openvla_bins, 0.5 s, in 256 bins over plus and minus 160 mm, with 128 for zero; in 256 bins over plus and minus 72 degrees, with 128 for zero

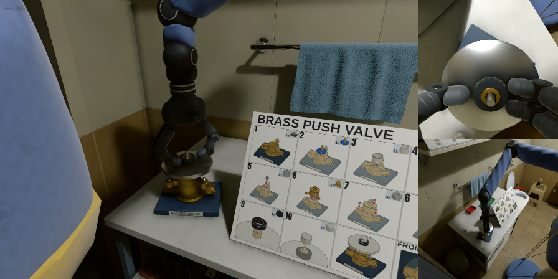R -55 53 719, 4 91 41, -93 18 -31, 45, tips 0 -35 159, 15 33 160, -15 33 160. Camera 1276, -4 -91 -42

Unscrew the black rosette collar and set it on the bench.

127 129 127 132 212 166 76 128 128 128 128 128 128 128 128 128
